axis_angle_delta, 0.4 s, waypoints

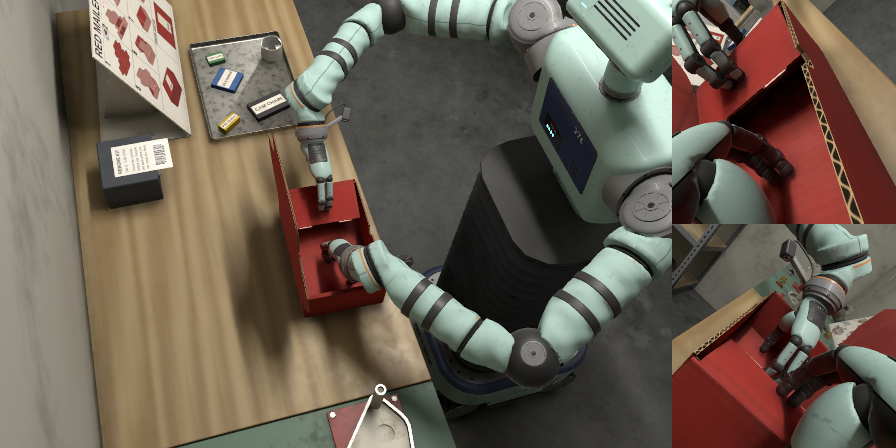R 539 -95 66, 3 23 -97, 11 97 23, 54, tips 13 6 105, 18 72 105, 3 73 105. L 539 48 14, 2 -1 -100, -30 95 -1, 49, tips 12 -8 103, 18 -68 105, 4 -70 105. Base. Camera 798 652 1216, -20 -50 -85, -96 28 6

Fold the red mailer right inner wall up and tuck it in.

right position: 0.3 -0.2 -0.3; rotation: -0.72 -0.68 0.11 2.3; gripper: 4.8; thumb: 0.0 0.4 0.0; index: 0.0 -0.5 0.0; middle: 0.0 0.0 0.0
left position: 0.1 0.2 -1.5; rotation: 0.87 0.49 0.09 0.3; gripper: 4.7; thumb: 0.1 -0.3 0.1; index: 0.0 -0.2 0.1; middle: 0.0 0.0 0.0
base: 0.0 0.0 0.0
